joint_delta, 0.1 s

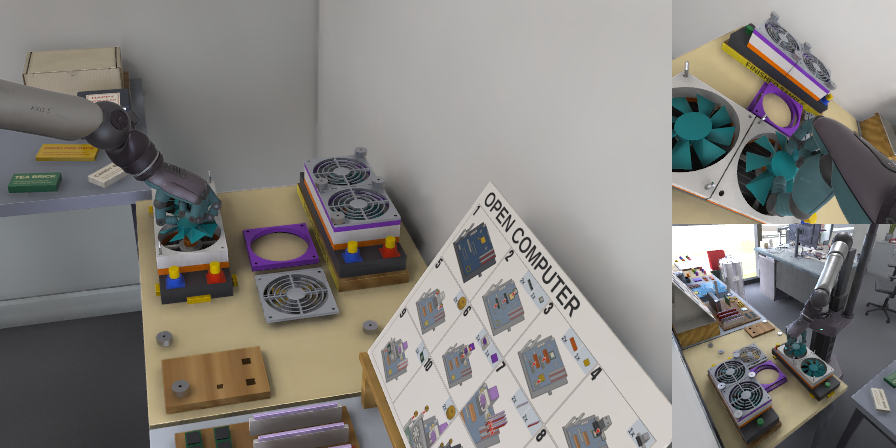R joints -64 15 -42 107 -23 35 56, 511 162 85, 0 0 -100, 97 -26 0, 20, tips 17 22 107, 17 70 108, 6 44 65, -10 42 57, -22 41 52. Torso joints 501. Base. Camera 245 -1001 848, 36 76 -54, 91 -41 2

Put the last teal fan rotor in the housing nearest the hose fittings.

R505499502502506494496485t500503499i500495498m500500500r500500500l501499501 B500500500
